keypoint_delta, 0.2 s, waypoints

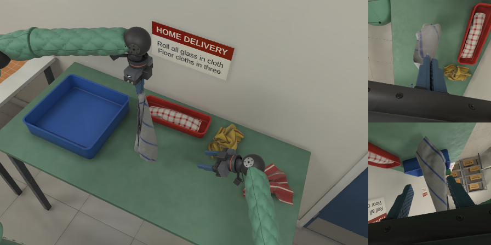R 164 1029 643, -77 50 41, -47 -1 -88, 61. L -98 789 782, 1 100 0, 47 0 88, 2. Camera 2140, 6 78 63, 100 -8 0

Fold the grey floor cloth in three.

L500500500502500504498500496
